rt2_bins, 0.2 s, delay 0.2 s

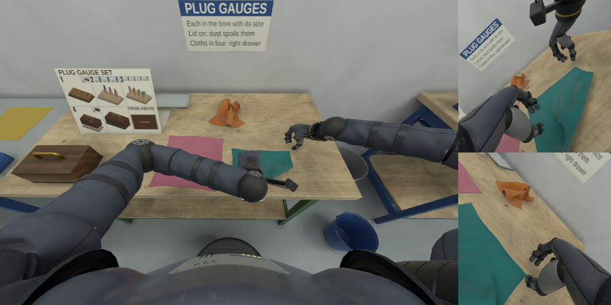R 548 -276 963, 0 0 -100, 96 27 0, 26, tips 15 27 124, 24 67 125, 6 67 126, -10 40 66, -21 39 59. L 412 -86 987, 23 -2 -97, -97 11 -23, 25, tips 15 -27 124, 23 -67 125, 6 -67 125, -10 -40 66, -21 -39 60. Base. Head 0 54. Camera 123 -1 1494, 58 0 -81, 0 -100 0

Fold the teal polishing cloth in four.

0 124 129 125 128 128 117 187 128 128 128 128 128 128 128 128 128 128 128 128 128 128 128 157 138 122 131 146 122 188 128 128 128 128 128 128 128 128 128 128 128 128 128 128 128 128 128 128 128 128
